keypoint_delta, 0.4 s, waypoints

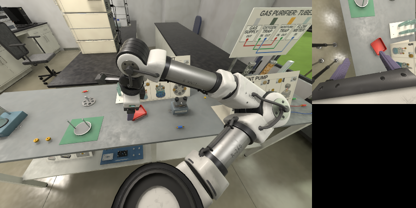R -108 309 284, -26 94 21, -18 -26 95, 88. Base. Camera 558, 0 72 70, 100 0 0

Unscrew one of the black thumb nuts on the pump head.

R542526534481496576631494514 B500500500
